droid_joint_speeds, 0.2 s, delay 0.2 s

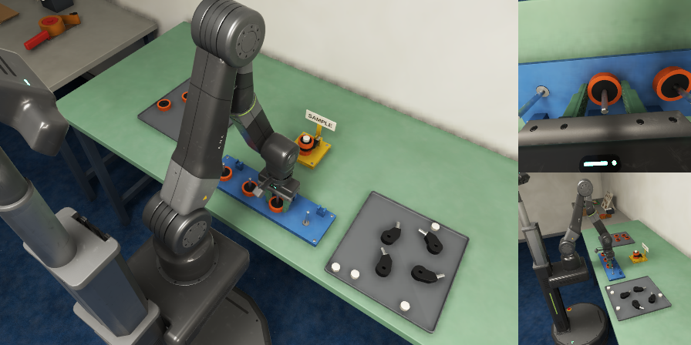R joints 7 33 123 0 23 -6, 342 -101 31, 0 0 -100, 2 100 0, 49. Torso joints 498. Base. Camera -233 -420 982, 52 35 -78, 57 -82 1

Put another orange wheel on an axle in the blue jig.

[0.00, 0.00, 0.00, 0.00, 0.00, 0.00, 0.40, 0.000, 0.000, 0.000, 0.00]
